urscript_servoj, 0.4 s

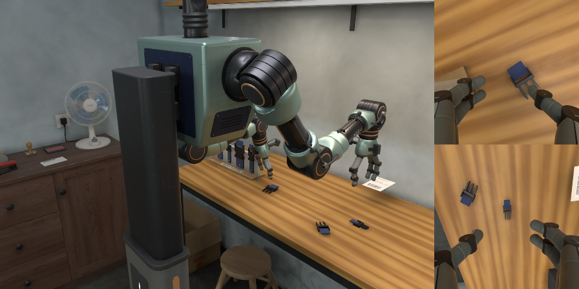R joints 34 -6 76 -5 -110 5, 582 -193 182, 0 0 -100, 100 -6 0, 69, tips 0 -43 146, 12 42 146, -12 43 147. L joints 12 -2 89 -3 -83 65, 551 231 78, 29 2 -96, -41 -90 -14, 61, tips 0 40 145, 12 -38 146, -12 -38 146. Torso joints 876. Base. Camera -508 -817 724, 57 75 -33, 79 -61 -2
servoj([0.5925, -0.1038, 1.3261, -0.0923, -1.9217, 0.0892]) # right
rq_move(116) # right
set_thumb([0.000, -0.043, 0.146]) # right
set_index([0.012, 0.042, 0.146]) # right
set_middle([-0.012, 0.043, 0.147]) # right
servoj([0.2021, -0.0308, 1.5454, -0.0474, -1.4455, 1.1281]) # left
rq_move(132) # left
set_thumb([0.000, 0.040, 0.145]) # left
set_index([0.012, -0.038, 0.146]) # left
set_middle([-0.012, -0.038, 0.146]) # left
set_torso([0.876])
set_base([0.000, 0.000, 0.0000])

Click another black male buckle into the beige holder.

servoj([0.5903, -0.1039, 1.3311, -0.0918, -1.9243, 0.0891]) # right
rq_move(117) # right
set_index([0.012, 0.043, 0.146]) # right
set_middle([-0.012, 0.042, 0.147]) # right
servoj([0.4365, -0.0778, 1.2116, -0.0706, -1.6312, 1.7913]) # left
rq_move(130) # left
set_index([0.012, -0.039, 0.146]) # left
set_middle([-0.012, -0.039, 0.146]) # left
set_base([0.000, 0.000, -0.0001])
